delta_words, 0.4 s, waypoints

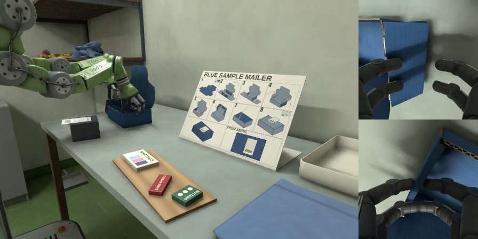R -210 280 1137, 34 94 6, -80 26 54, 9, tips 18 -11 132, 18 14 129, -18 5 129, -18 -5 128. L -376 265 1382, 19 91 -37, -51 41 75, 44, tips 19 30 131, 18 -30 131, -18 -30 130, -18 30 131. Base. Camera 1141, -1 27 96, 100 2 0

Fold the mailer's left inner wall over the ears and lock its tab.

R down 10 tipnear 1 tipleft 1 close 9t500516488i500481488m500478485r500523485 L right 36 down 8 near 55 tipnear 7 tipright 4 open 1t500500501i500500500m500500500r500500500 B500500500
